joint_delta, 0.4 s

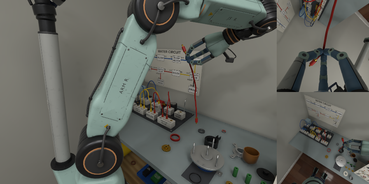R joints 27 14 79 54 110 152, 427 -7 479, -6 84 -54, -100 -8 -1, 2, tips 0 -8 147, 7 6 146, -6 7 147. Torso joints 274. Base. Camera -152 -321 590, 61 70 -38, 74 -67 -5

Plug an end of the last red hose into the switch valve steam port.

R500500500500500500521t500524485i475484479m524483480 B500516500
